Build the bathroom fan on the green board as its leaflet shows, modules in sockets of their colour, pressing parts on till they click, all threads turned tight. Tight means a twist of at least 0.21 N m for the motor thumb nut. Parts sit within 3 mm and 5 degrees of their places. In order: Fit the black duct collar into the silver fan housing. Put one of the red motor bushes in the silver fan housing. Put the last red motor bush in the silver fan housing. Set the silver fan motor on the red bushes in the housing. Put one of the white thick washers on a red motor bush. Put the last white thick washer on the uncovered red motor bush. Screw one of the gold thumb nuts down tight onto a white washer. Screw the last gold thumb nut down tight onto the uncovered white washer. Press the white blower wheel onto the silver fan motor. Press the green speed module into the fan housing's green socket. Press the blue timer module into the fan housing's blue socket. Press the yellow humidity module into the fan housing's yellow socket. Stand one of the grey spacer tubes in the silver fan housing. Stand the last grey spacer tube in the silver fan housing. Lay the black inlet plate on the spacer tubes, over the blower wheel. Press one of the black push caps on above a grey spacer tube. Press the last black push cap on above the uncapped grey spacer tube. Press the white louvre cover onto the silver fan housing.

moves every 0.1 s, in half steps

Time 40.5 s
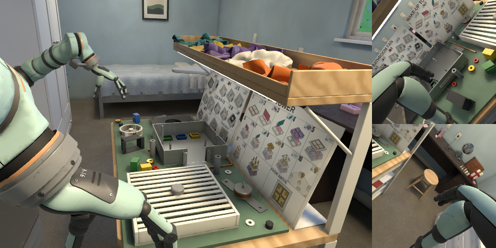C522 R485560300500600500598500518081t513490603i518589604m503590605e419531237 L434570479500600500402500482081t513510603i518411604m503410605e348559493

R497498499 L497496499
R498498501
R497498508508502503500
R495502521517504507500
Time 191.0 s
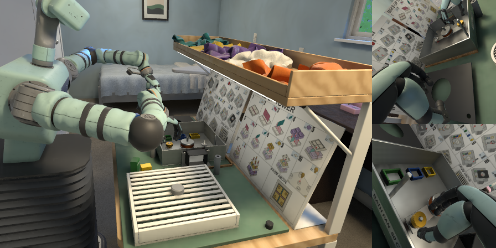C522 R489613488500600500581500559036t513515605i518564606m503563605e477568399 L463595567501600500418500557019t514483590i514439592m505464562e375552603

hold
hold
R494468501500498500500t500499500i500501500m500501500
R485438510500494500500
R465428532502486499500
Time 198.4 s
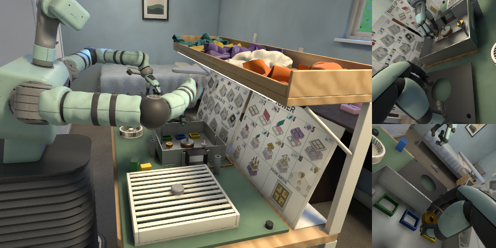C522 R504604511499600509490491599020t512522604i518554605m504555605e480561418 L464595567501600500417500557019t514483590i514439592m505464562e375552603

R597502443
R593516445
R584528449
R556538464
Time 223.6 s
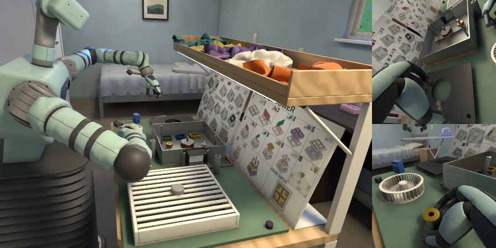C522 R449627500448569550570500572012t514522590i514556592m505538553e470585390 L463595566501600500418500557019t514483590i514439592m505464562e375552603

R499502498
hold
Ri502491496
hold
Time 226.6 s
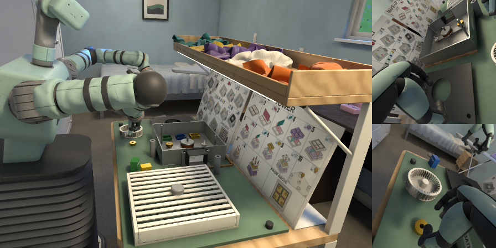C522 R449615500480598504518500598019t514517591i514561591m505536562e478542412 L463595567501600500418500557019t514483590i514439592m505464562e375552603

R494486497497468468500
R494488497499474471500e494474519
R496492497501484484500e494482514
R497496499500494496500e498492505
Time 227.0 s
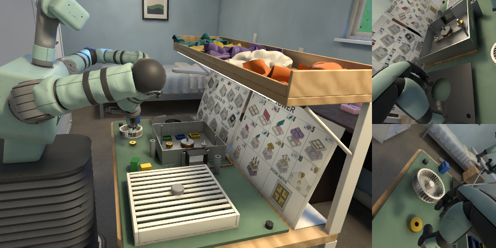C522 R449613500500600500499500600019t514517591i514561591m505536562e477536416 L463595567501600500418500557019t514483590i514439592m505464562e375552603

hold
hold
R498498496
Rt500498503i500503505m500500504
Rt500491510i500512511m499504519
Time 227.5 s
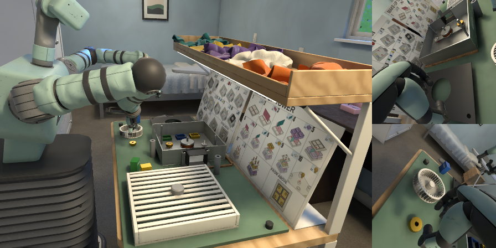C522 R449613499500600500498500600020t514517591i514562593m505536563e477536416 L464595567501600500418500557019t514483590i514439592m505464562e375552603

Rt500481513i502521512m498523536
Rt500478509i503523507m498544537
Rt500482503i504514502m499547523
Rt499490500i503506500m500530507
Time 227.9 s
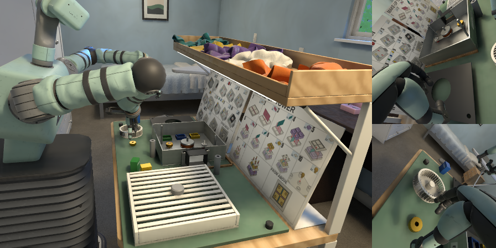C522 R449613499500600500498500600074t514494604i516588604m503574605e477536416 L463595567501600500417500557019t514483590i514439592m505464562e375552603

Rt499495499m500516500
hold
hold
hold
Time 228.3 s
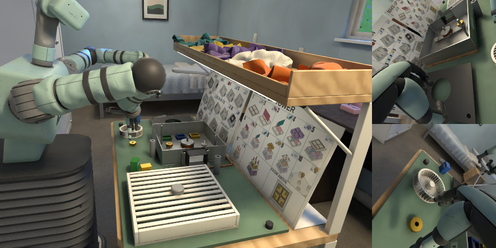C522 R449613499500600500498500600081t513490603i518588605m503590605e477536416 L463595567501600500418500557019t514483590i514439592m505464562e375552603

hold
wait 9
R499500498t500510502i500495501m500495500
R499502498t500516502i500489501m500489500
R497502499t500516501i500489500m500488500
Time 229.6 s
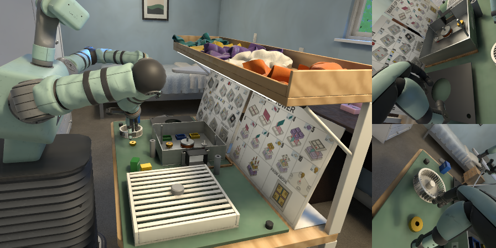C522 R449614500500600500498500600068t513500605i518579607m503582605e477536416 L463595567501600500417500557019t514483590i514439592m505464562e375552603

R497502499t500511500m500488500
R498502496t500510500i500493499m500488500
R498502496t500506500i500490500m500488500
R499504498i500499500m501500500
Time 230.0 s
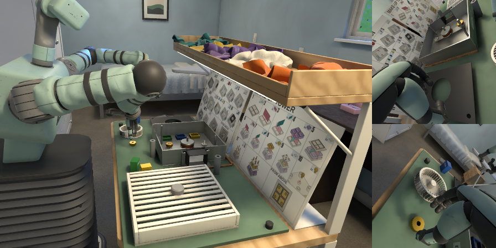C522 R449615500500600500498500600044t513511605i518569606m503568606e477537416 L463595566501600500418500557019t514483590i514439592m505464562e375552603

R499504498t500508499i500498500m500501500
R498502496t500502500i500497500m500497500
R498502496t500501500m500496500
R499504498t500498500i500499500m500498500
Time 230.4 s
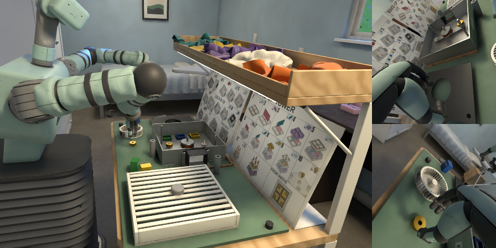C522 R449616499500600500498500600039t513515605i518566606m503567606e478539416 L463595567501600500417500557019t514483590i514439592m505464562e375552603

R499504498i500498500m500498500
R499502498i500499500
R499502498
R499502498
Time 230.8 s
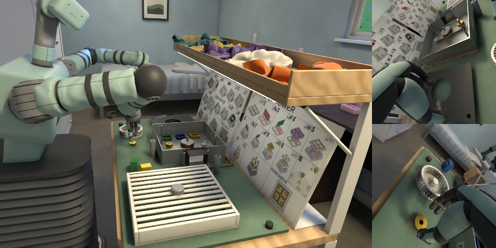C522 R449618500500600500498500600039t513514604i517566606m503565606e478540416 L463595567501600500418500557019t514483590i514439592m505464562e375552603

R498502496
R496502497
R496506497
R499514498
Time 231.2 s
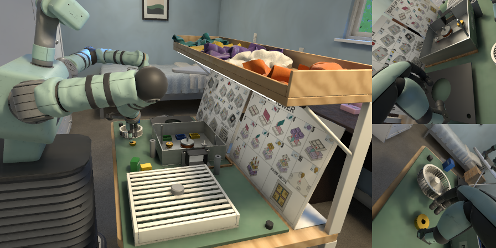C522 R449619500500600500498500600039t513514604i517566606m503565606e478541417 L463595567501600500418500557019t514483590i514439592m505464562e375552603

R499524498
R498526496
R496520497
R497510499
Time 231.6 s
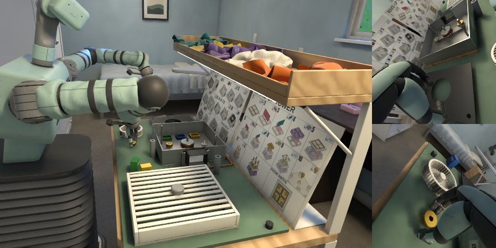C522 R449625500500600500498500600039t513514604i517566606m503565606e479547417 L464595566501600500417500557019t514483590i514439592m505464562e375552603

hold
hold
Rt500502500i500497500m500497500
Rt500508500i500491500m500491500
Rt500512500i500487500m500487500
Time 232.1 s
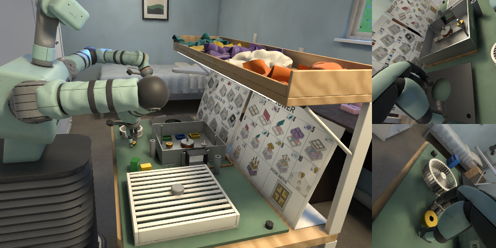C522 R449625500500600500498500600030t513518605i517560606m503560606e479547417 L463595567501600500417500557019t514483590i514439592m505464562e375552603

Rt500506500i500496500m500497500
R498498496t500505499i500496499m500498499
Rt501509498i500494498m500497498
Rt501513496i500490497m500495498
